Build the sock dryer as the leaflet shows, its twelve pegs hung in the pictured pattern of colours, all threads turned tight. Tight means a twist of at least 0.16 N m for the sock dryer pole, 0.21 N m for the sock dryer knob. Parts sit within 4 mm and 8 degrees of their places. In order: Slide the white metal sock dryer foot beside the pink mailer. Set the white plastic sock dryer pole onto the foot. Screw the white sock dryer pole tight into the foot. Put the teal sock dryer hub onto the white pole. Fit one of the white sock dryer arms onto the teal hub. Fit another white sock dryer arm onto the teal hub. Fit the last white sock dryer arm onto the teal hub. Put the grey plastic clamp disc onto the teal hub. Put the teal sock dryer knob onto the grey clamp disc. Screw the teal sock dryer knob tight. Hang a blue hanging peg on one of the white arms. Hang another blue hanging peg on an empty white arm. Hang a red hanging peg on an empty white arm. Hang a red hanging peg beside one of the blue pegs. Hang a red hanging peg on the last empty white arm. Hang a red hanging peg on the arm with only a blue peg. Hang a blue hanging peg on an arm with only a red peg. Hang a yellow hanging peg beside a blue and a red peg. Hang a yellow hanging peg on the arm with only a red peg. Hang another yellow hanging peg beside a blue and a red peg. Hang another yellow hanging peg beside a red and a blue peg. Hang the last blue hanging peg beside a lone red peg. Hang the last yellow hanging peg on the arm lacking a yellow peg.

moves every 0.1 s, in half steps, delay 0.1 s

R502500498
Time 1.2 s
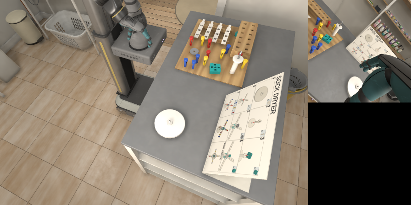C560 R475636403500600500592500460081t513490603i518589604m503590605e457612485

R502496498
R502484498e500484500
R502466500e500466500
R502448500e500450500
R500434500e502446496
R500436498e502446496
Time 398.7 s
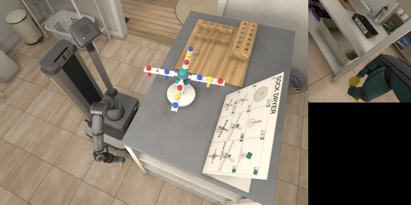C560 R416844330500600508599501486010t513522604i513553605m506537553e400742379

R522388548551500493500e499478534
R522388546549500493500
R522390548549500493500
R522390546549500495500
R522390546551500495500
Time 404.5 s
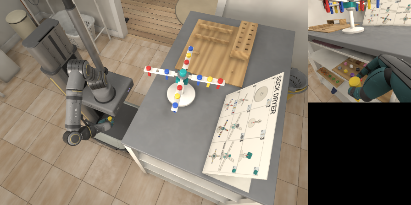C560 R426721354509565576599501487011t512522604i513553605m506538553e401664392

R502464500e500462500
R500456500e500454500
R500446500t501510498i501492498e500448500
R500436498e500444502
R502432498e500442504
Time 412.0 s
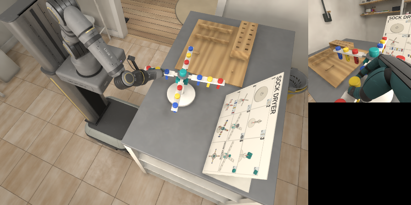C560 R492671393509563577599502486010t513523604i513553606m506538553e416594399

Rt501508498i501492498
Rt500504499i500496499
Rt500501500i500499500
Rt500499500i500501500
Rt500499500i500502500
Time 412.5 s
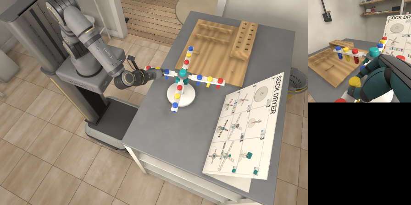C560 R492672393509564577599502486011t513522604i513553606m506538553e416594399

Rt500498500i500503500
Rt500498500i500503500
Rt500496500i500505500
Rt500498500i500505500
hold
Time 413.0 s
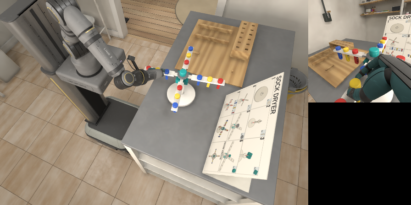C560 R492672393509564577599502486016t512519605i513557606m506538553e416594399

Ri500503500
hold
Rt500501500
hold
Ri499500500
hold
Ri499499500
R500496498
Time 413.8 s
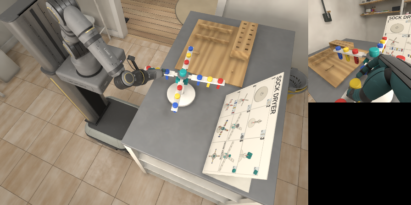C560 R492671393509564577599502486018t513519605i512560605m506538553e416594399

R499480494
R493458487t500498500i500503500m500500502
R474438481496500500500t500492500i500508500m500499505
R450426475490500501500t500487500i501513500m500498506
R426416471484500502500m500499506
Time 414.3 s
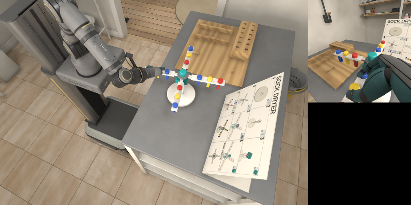C560 R490665391510564576599502486023t512515605i512565606m506537556e414592401

R411408467480500504500m499500505
R403404465478498504500
R401404465478498504500
R411414467482498502500
R424428473486500503500
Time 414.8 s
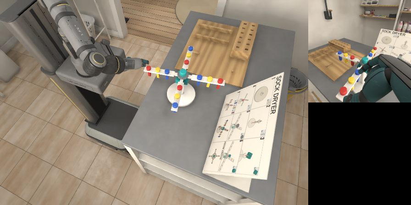C560 R471646384509575565599502485036t512506605i513573606m505537562e401588415

R452454481490500503500
hold
hold
R500498498
hold
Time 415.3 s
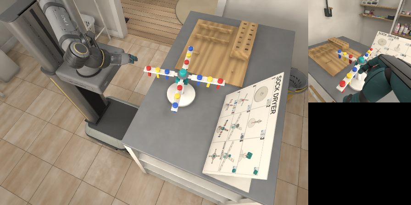C560 R463639381508579561599502485036t512506605i513573606m505537562e396587421

hold
hold
hold
hold
hold
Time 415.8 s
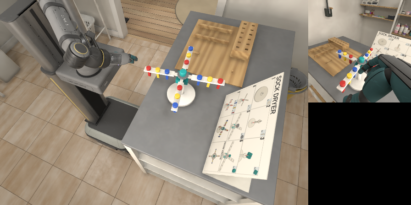C560 R463639381507579561599502485036t512506605i513573606m505537562e397587421

hold
hold
hold
hold
hold
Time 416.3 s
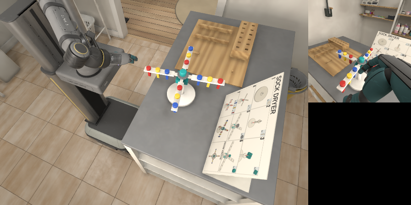C560 R463639381507579561599502485036t512506605i513573606m505537562e397587421

done
